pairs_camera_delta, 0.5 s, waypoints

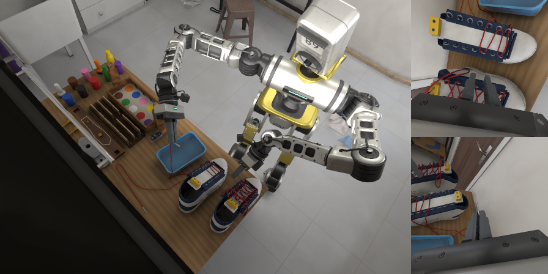R -115 10 887, 10 99 -2, -49 3 -87, 3. L 118 145 995, -55 67 50, 50 -21 84, 18. Base. Camera 1859, 5 -49 -87

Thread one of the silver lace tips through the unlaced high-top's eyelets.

R: position x=-13 y=+77 z=+101 rotation rx=+13.2 ry=-0.1 rz=+2.2 grip=-3 | L: position x=-60 y=-30 z=+9 rotation rx=-1.7 ry=+0.5 rz=-2.7 | base forward=+0 left=+0 turn_left=+0.0
